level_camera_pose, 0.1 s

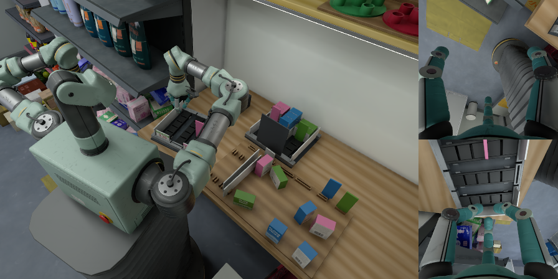R -123 767 858, -3 100 3, -92 -1 -40, 23, tips 0 -19 146, 17 10 146, -17 10 147. L -505 725 831, 0 100 0, 97 0 22, 142, tips 0 82 147, 71 -41 147, -71 -41 147. Base. Camera 929, 0 75 66, 100 -1 0
R469692464497600503408499460023t500500500i500500500m500500500 L374681458500600500597500522142t500500500i500500500m500500500 B500500500

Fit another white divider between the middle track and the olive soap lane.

R483692452500600500407500462024i501499499
